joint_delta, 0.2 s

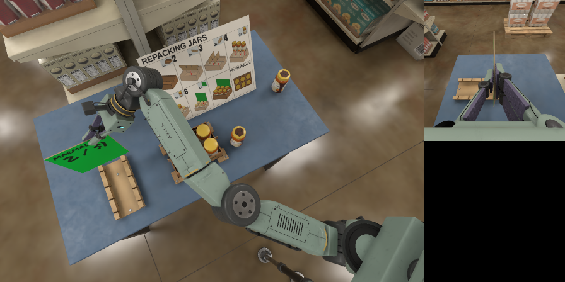R joints -29 112 90 43 129 95 -73, 952 247 255, 31 75 -59, 92 -39 -2, 2. Torso joints 592. Base. Camera 563 184 823, 21 -25 -94, -76 -65 0

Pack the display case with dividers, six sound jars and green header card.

R503502501495501499503498
